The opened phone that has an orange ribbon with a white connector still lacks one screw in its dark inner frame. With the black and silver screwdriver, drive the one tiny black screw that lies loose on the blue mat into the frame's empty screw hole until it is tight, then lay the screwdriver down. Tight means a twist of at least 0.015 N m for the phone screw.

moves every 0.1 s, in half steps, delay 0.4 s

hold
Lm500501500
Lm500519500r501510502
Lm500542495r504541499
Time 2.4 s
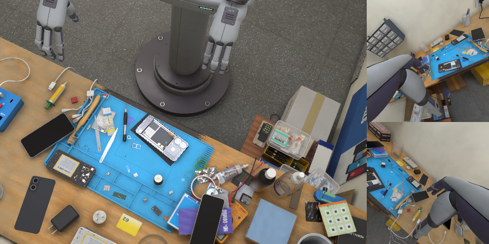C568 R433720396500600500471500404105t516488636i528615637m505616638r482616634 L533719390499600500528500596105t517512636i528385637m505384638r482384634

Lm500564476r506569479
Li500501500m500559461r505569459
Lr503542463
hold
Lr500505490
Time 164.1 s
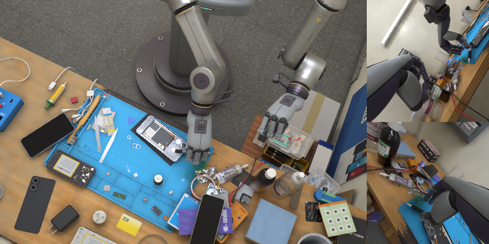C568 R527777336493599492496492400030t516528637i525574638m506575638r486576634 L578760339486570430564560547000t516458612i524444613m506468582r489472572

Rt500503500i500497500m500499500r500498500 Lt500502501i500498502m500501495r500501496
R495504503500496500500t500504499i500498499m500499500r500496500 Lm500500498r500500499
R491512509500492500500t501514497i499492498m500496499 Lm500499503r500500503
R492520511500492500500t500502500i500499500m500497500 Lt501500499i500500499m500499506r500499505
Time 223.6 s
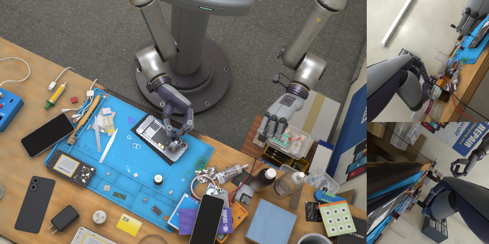C568 R509769346486511402599507487005t515539637i523561638m505560637r488559633 L578760339486570430564560547000t516458612i524444613m506468583r489472574

Lt500503501i500498502m500501495r500501496
R500504500 Li500498501m500500501r500500501
Lm500499504r500500504
Lt501497499i500502498m500499507r500499506
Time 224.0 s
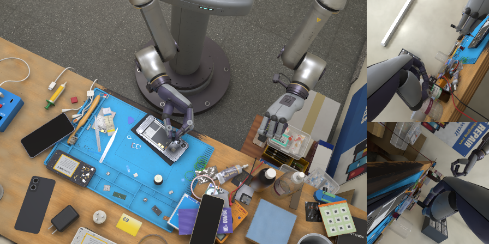C568 R509769345486510401599507487005t515539637i523561638m506560637r488559633 L578760339486570430564560547000t516456611i523446611m505468582r489471572

Lt502492497i500506496m500499504r500500503
Lt502491495i500508495m500500499r500500499
Lt501495497i500504497m500501495r500500495
R498502501 Lt501500500i500501500m500501495r500500495
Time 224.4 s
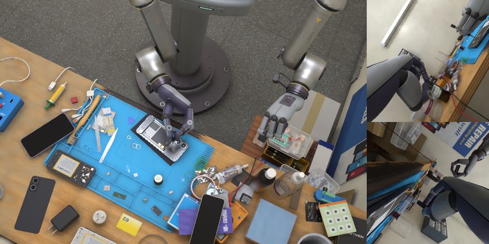C568 R509769345486510401599507487005t515539637i523561638m506560637r488559633 L578760339486570430564560547000t516458612i524444613m505468583r489472573

R498506501 Lt500502501i500498501m500501495r500501497
R501508502 Lt500502501m500500501r500500501
R501508502 Lm500499504r500500504
R501510502 Lt500500499i500501500m500499507r500499506
R499512503502500499500 Lt501495497i500504497m500499505
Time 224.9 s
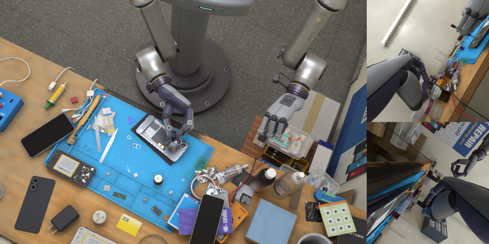C568 R509769346486510401599507487005t515539637i523561638m505560637r488559633 L578760339486570430564560547000t516456611i523446612m506468581r489472571

Rt508534485r500499500 Lt501491495i499508494m500500501r500500501
R499512503 Lt501492496i499506495m500501496r500500495
Lt501498499i500502499m500501495
Lt500502501i500498502m500501495r500501496
